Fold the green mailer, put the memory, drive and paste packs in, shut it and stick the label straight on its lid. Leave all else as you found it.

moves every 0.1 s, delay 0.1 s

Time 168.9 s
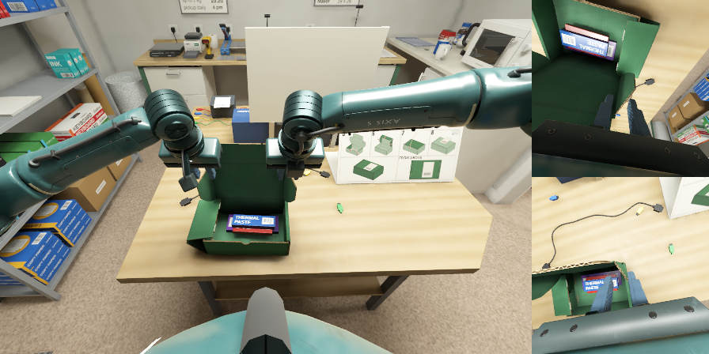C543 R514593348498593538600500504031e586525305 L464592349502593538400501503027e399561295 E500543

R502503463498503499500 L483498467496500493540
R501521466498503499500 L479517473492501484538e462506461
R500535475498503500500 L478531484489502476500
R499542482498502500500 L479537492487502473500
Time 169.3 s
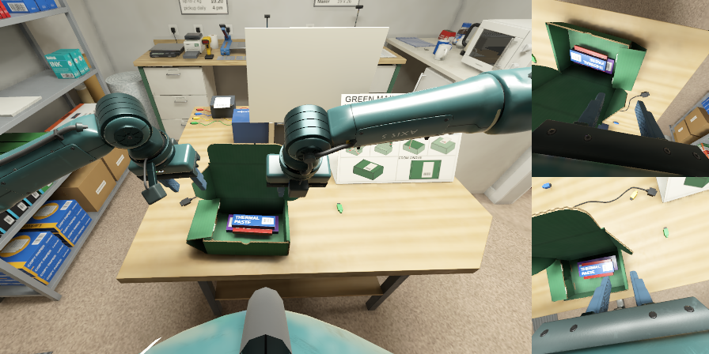C543 R515600334500593536600500500034e587528306 L455597338523593528403523503063e385563279 E500543

R500544486498501500500 L481538496487502472500
R500545493499501500500e491523506 L482537498488501472500
R500545500e492523505 L487537499489501474500
R500544508e492525504 L503537500491501479500
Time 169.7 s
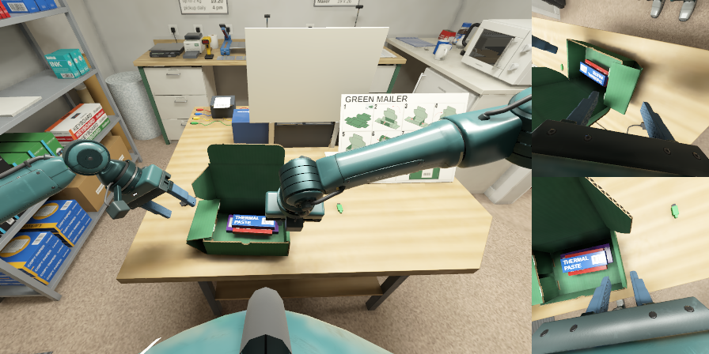C543 R515620331501594534600500498034e584538308 L448614337560579510420560498074e379569266 E500543

R501541513e492524503 L516532500494501485500e507516501
R501530512 L514518500497500493500e508512503
R500518507500500500466
R500509502 L500501499
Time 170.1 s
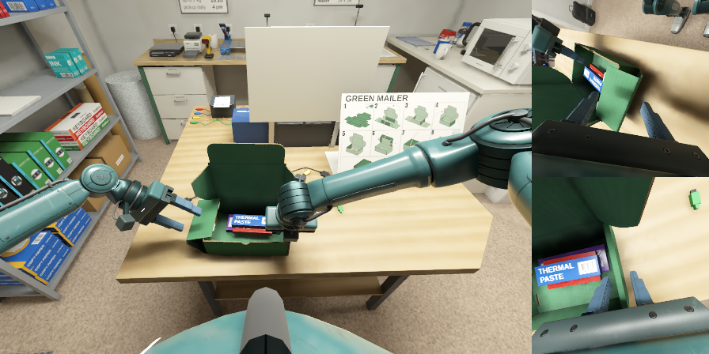C543 R515633335501594534600500498034e581546309 L453622337570571506429571494074e382575267 E500543

hold
hold
hold
hold
